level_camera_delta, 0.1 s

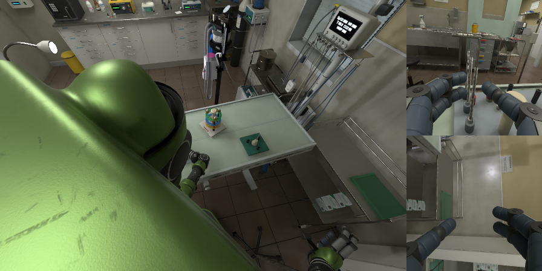R 470 614 -6, 80 17 57, 14 -99 10, 49, tips 0 -34 145, 12 33 146, -12 33 146. L -231 841 400, -99 11 -10, -10 0 100, 20, tips 0 19 145, 12 -18 147, -12 -18 147. Base. Head 52 57. Camera 988, 0 83 55, 100 0 0

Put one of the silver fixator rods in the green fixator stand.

Rt500500500i500500500m500500500 L486504501500501500500t500501500i500500500m500500500 B500500500
